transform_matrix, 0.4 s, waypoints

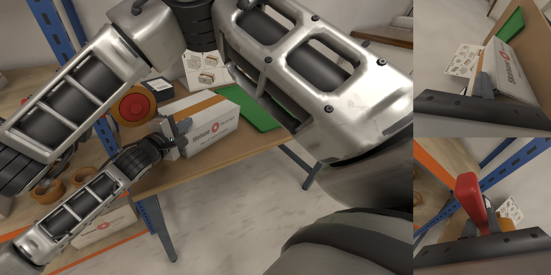R 535 -5 223, 91 -35 -23, 5 -45 89, 22. L 493 -238 117, 45 -89 -10, -31 -5 -95, 0. Base. Head -34 41. Camera 109 -46 427, 62 -42 -66, -56 -83 0
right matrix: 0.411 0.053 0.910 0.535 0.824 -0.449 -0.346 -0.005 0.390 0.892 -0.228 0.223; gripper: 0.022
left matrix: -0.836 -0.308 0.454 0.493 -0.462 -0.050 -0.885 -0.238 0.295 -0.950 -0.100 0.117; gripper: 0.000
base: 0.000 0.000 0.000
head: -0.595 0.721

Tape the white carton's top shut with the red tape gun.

right matrix: 0.408 0.053 0.911 0.538 0.830 -0.438 -0.346 -0.025 0.381 0.897 -0.223 0.203; gripper: 0.000
left matrix: -0.830 -0.326 0.454 0.493 -0.467 -0.040 -0.883 -0.238 0.306 -0.945 -0.119 0.107
